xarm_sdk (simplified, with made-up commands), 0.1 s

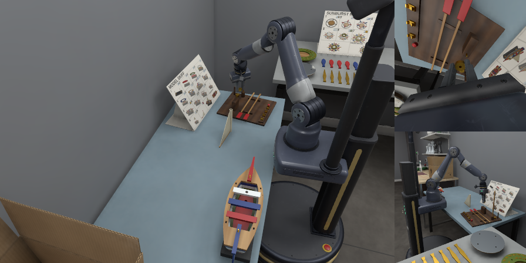R 407 -369 888, -2 -17 -99, 87 49 -10, 24. Base. Camera 234 1110 1788, 22 -74 -64, -97 -26 -4
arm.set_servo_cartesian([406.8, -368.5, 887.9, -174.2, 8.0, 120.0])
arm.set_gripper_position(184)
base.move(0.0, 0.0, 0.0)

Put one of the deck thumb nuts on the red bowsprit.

arm.set_servo_cartesian([396.7, -317.8, 898.5, -171.6, 4.1, 140.3])
arm.set_gripper_position(1)
